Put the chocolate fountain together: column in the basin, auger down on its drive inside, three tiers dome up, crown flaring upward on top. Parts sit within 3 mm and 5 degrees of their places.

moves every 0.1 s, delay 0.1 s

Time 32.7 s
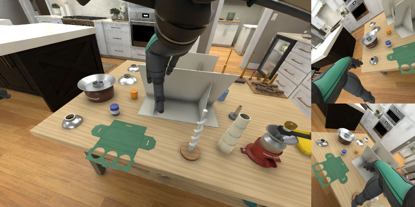C538 R505541313499600500483500599096t515488623i521606624m504606625r487607622l472604602e593512292 L409550303500600501518501402096t515512623i521394624m504394625r488393622l472396602e379553219

hold
Lm500502500
Li498500500m500519499r500511501l500502501
Li496500500m500544485r500542494l502524507
Li495500500m501554462r502563467l506554496
Lm502540457r503550448l507560468
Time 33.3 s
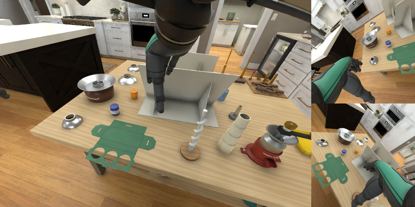C538 R505541313499600500483500599096t515488623i521606624m504606625r487607622l472604602e593512292 L409550303500600501518501402085t515512623i518395624m504429617r487424620l473412608e379553219

Li498500500m502517470l505537455
Lm501504488l501510466
Lm500501494l500500486
Lm500500495r500499495l500499494
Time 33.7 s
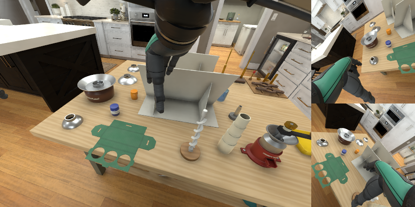C538 R505541313499600500483500599096t515488623i521606624m504606625r487607622l472604602e593512292 L409550303500600501518501402072t515512623i515395624m506456578r490461571l479462564e379553219

Rm500498500
Ri498500500m500481499r500489501l500498501
Ri496500500m500456485r500458494l502476507
Ri495500500m502445462r502437467l506446496
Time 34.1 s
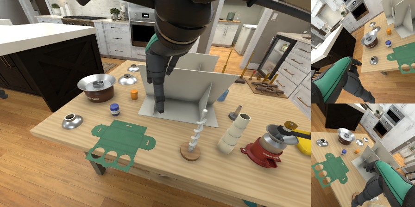C538 R505541313499600500483500599096t515488623i520606624m504593625r487599622l472602603e593512292 L409550303500600501518501402072t515512623i515394624m506457574r490460566l479461560e379553219

Rm502460457r503451448l507440468
Ri498500500m502484470l505463455
Rm501496488l501490466
Rm500499494l500500486
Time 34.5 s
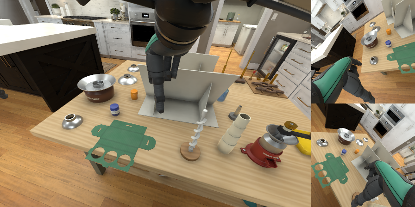C538 R505541313499600500483500599072t515488623i516605624m506544580r490540572l479538570e593512292 L409550303500600501518501402072t515512623i515394624m506457574r490460566l479461560e379553219

Rm500500495r500500495l500501494
R501499509
R502498523
R503498537
